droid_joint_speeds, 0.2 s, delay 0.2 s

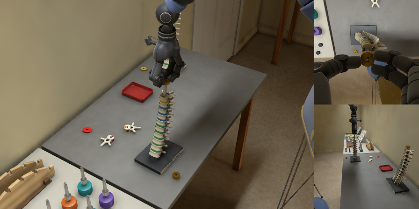R joints 135 23 -126 113 -59 31 -63, 690 -72 356, 1 3 -100, -52 -86 -3, 19, tips 0 -21 158, 15 21 160, -15 20 160. Torso joints 617. Base. Camera 597 1093 1183, 8 -78 -62, -99 -11 0

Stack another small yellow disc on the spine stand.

[-0.11, 0.07, 0.00, 0.08, 0.09, -0.20, 0.04, 0.97, 0.000, 0.000, 0.000, 0.000, 0.000, 0.000, 0.000, 0.000, 0.000, 0.000, 0.000, 0.000, 0.00]
